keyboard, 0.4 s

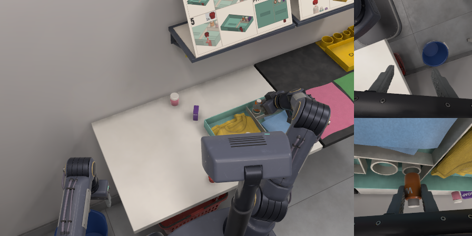R 327 1206 1012, -50 71 50, -71 0 -70, 29. L -292 1101 510, 0 100 0, -100 0 0, 70. Base. Camera 1274, -2 79 62, 100 2 0

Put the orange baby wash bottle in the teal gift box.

R> a1 f3 x29
